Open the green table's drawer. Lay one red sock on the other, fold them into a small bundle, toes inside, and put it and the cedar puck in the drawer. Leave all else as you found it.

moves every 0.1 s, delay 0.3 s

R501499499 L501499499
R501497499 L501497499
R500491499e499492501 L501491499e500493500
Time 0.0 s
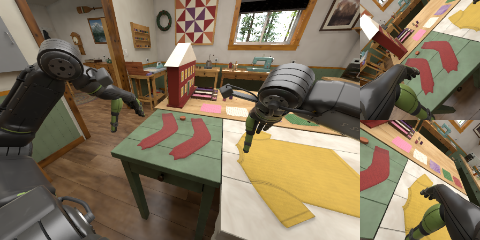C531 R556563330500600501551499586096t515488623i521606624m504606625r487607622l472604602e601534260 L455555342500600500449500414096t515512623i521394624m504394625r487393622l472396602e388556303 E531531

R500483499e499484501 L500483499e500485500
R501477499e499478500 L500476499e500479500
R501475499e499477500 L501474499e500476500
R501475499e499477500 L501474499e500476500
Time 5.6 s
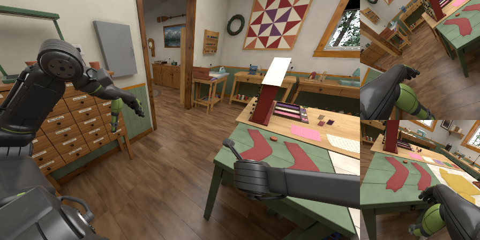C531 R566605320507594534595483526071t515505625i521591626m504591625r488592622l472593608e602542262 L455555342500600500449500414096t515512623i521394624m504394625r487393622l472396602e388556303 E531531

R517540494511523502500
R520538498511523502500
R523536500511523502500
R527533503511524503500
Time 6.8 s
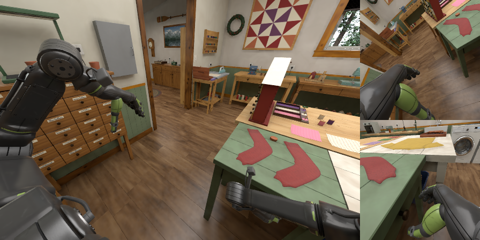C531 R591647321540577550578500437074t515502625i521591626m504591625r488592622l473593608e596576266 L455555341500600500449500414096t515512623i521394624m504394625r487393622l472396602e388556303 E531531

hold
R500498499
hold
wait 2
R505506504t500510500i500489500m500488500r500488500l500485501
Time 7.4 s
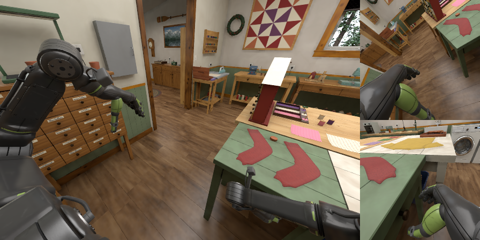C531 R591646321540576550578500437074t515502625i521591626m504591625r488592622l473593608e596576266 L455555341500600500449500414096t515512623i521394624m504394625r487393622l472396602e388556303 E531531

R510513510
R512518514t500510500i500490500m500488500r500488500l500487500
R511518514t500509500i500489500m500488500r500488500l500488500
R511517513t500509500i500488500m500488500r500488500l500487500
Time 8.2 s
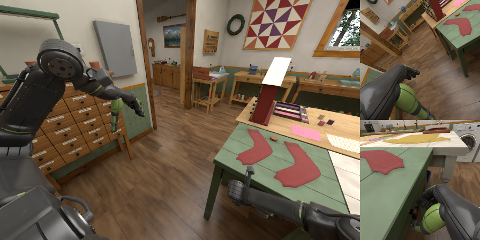C531 R598657330540577550578500438034t515520625i521569626m504568626r488569622l472566609e591582268 L455555341500600500449500414096t515512623i521394624m504394625r487393622l472396602e388556303 E531531

R501499498t501510497i500496498m500499499
Rt502522492i499489496m500495497
Rt503534487i499484494m500492497
Rt503536485i499485494m500491496
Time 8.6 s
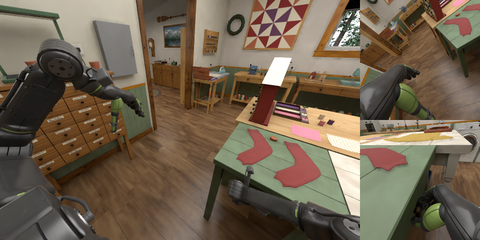C531 R598658330540577550578500438023t515524625i521562625m504563625r487559622l472561609e591583268 L455555341500600500449500414096t515512623i521394624m504394625r487393622l472396602e388556303 E531531

R501498495t503536484i499483493m501489496r500498500l500498500
R498497491t503534485i499482493m501489496r500497500
R494497486t502532486i500483493l500498500
R489497480t502530488i501484494m501490496
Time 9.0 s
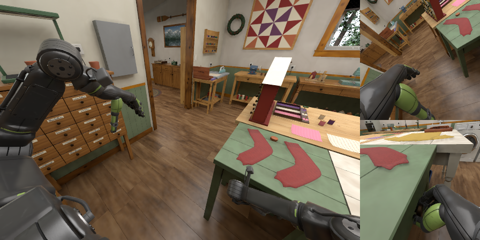C531 R598658331540577551579500438015t516529623i520558624m503561624r488558622l472560609e590583267 L455555341500600500449500414096t515512623i521394624m504394625r487393622l472396602e388556303 E531531

R486497475t501527490i500486495
R481496469t500525491i499488495m501492496
R477496465t498522493i499490496m500493497
R475496462t498520494i499491497m500494498
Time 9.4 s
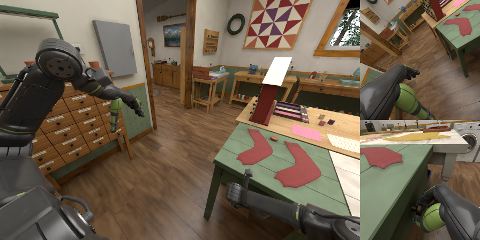C531 R593658325540577551579500438015t518529624i522557625m504560625r488555622l472558609e592583266 L455555341500600500449500414096t515512623i521394624m504394625r487393622l472396602e388556302 E531531

R474496462t498518495i499492497m500495498
R475496463t498517495i499493497
R475497463t498516496i499494498
R474497462t498515496m501496498
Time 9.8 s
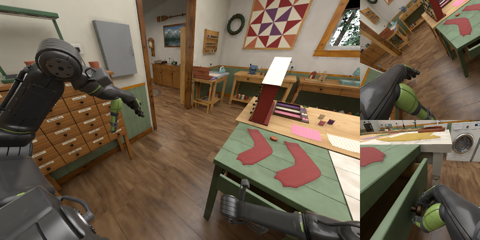C531 R584658314540577551578500438016t517528624i521557625m504560625r488555622l472558609e593584265 L455555341500600500449500414096t515512623i521394624m504394625r487393622l472396602e388556303 E531531

R474496462e492504504
R474497463t498516495e489501507
R474497464e485500510
R476497466e484498511
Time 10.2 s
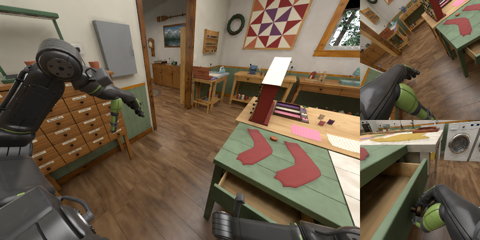C531 R573658299540577551578500438018t516526625i521558625m504560625r488555622l472558609e591588265 L455555341500600500449500414096t515512623i521394624m504394625r487393622l472396602e388556303 E531531

R480496471t498518495i500493497e485497510
R488496481e490498506
hold
R499496494t498519494m500495497
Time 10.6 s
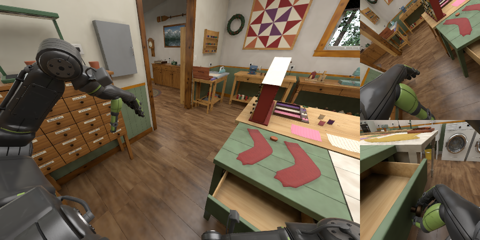C531 R564658288540576551578500438018t516526624i521558625m504560625r488555622l472558609e587588268 L455555341500600500449500414096t515512623i521394624m504394625r487393622l472396602e388556303 E531531

Rt498520494i499493497m500494497
R500499499500500500500i499492497
hold
hold
hold
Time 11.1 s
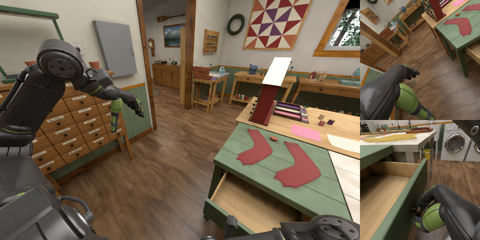C531 R562658285540577550578500438017t516527624i521558625m504560625r488555622l472558609e584587269 L455555341500600500449500414096t515512623i521394624m504394625r487393622l472396602e388556303 E531531

R500499499
hold
hold
hold
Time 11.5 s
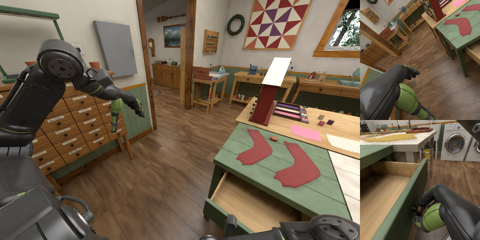C531 R562659286540577550578500437016t516529624i521557624m504561625r488555622l472558609e584588270 L455555341500600500449500414096t515512623i521394624m504394625r487393622l472396602e388556303 E531531

R500499499
hold
Rt498516495i500491496m501493497
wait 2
Rt499509498i500495499m500496499
Rt500501500i500499500m499500500
Rt500498500i500502500m500502500r500502500l500502500
Rt500496500i500504500m500504500r500505500l500505500
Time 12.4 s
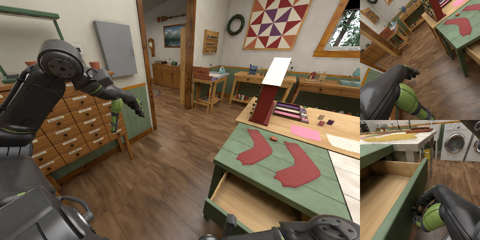C531 R562659287540577550578500437016t516529624i521559625m504561625r488555622l472558609e584588270 L455555341500600500449500414096t515512623i521394624m504394625r487393622l472396602e388556303 E531531

Rt499491500i500511500m500510500r500514500l500512500
Rt499482500i500520501m500517500r500523500l499518501
Rt499488500i500516500m500515500l499515501
Ri500509500l501513499
Rr500504499l501507499
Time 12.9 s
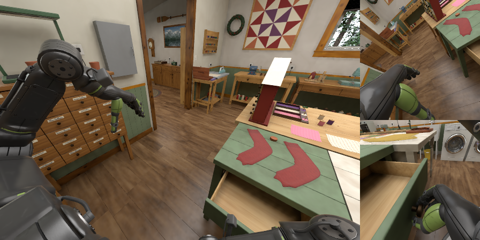C531 R562659286540577550578500437037t515519624i521571625m504572625r487569622l472570610e584588270 L455555341500600500449500414096t515512623i521394624m504394625r487393622l472396602e388557303 E531531

hold
Rr500501500
hold
R498493495 L502505499500501500500
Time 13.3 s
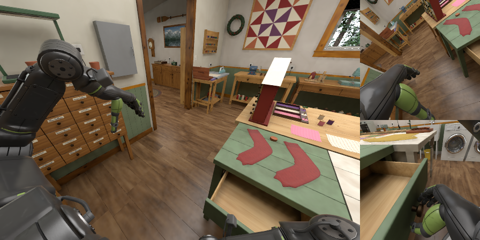C531 R562659287540577550578500438053t515513624i521580625m504581625r487581621l472582609e584588270 L455555341500600500449500414096t515512623i521394624m504394625r487393622l472396602e388556303 E531531

R493480486499499500500e494485509 L505519501500503500500
R492468483497495499500e492470515 L509535502500505500500
R495462489494487499500e495462514 L512548503500507500500
R502462496491481499500 L514554503500508500500
R509464500489479498500 L515556503500508500500
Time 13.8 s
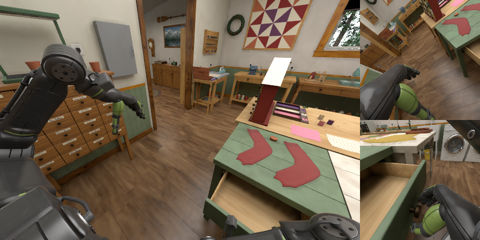C531 R561655284540577550578500438053t515513624i521580625m504581625r487581622l472583609e584585271 L456559342500600500447500415096t515512623i521394624m504394625r487393622l472396602e388560303 E531531

R522467504490480498500 L515556503501508500500
R539473507491481498500 L514556503501508500500
R551477508491482499500 L516556502500508500500
R555481508492484499500 L519554501500508500500e500519487
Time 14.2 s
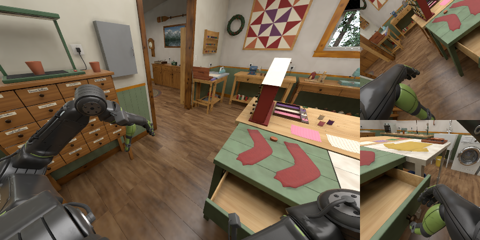C531 R561640281529582549591492460053t515513624i521580625m504581625r487581622l472583609e585568275 L461582343500600499438500421096t515512623i521394624m504394625r487393622l472396602e389577301 E531531

R557483509492484499500e542454450 L524551498501509500500
R556485509492484499500e547471436 L531546494501510500500
R556484508492484499500e549488422 L539537489501511500500e510502515
R554484505492484498500e542501417 L544524485500511499500e520513522
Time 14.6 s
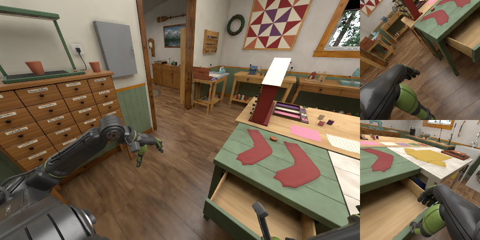C531 R582629285517588544599486490053t515513624i521580625m504581625r487581622l472583609e606541257 L469609344500600500428500431096t515512623i521394624m504394625r487393622l472396602e390589295 E531531

R551483503493484498500e531508418 L548512481500510499500e531526524
R547483500492482498500e521513420 L551502478500509500500e543534526
R545482497490480498500e512516425 L553493475500509500500e552534527
R540482494490479498500e505516436 L551488474500509500500e557528526
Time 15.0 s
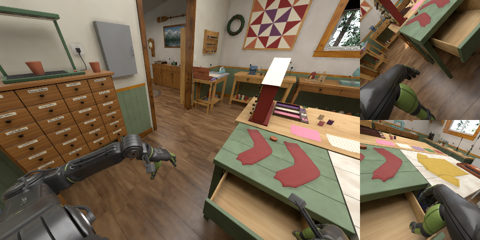C531 R605622289509593536598485515053t515513624i521580625m504581625r487581622l472583609e624539223 L486623339500600500417500444096t515512623i521394624m504394625r487393622l472396602e398594303 E531531

R536482492490479498500e500516445 L551485473500509500500e561523525
R533481491489478498500e497516456 L551484474500508500500
R532480490489478498500e496515465 L551485474500508499500
R531480489489478498500e496513475 L550485474500508499500
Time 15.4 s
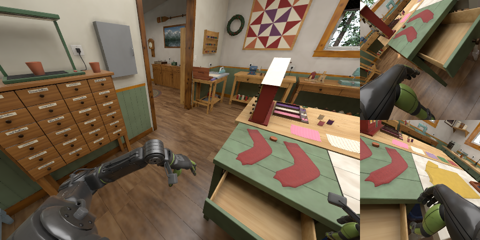C531 R623615287502597524588487545053t515513624i521580625m504581625r487581622l472583609e627546195 L508621329500600500411500455096t515512623i521394624m504394625r487393622l472396602e422607315 E531531

R529481489490478498500e496507482 L549485474500508500500
R527482490491480499500e497501490 L550485474500508500500
R521484493493484499500e499499497 L550484475500508499500
R510490496496491499500 L549484474500508499500
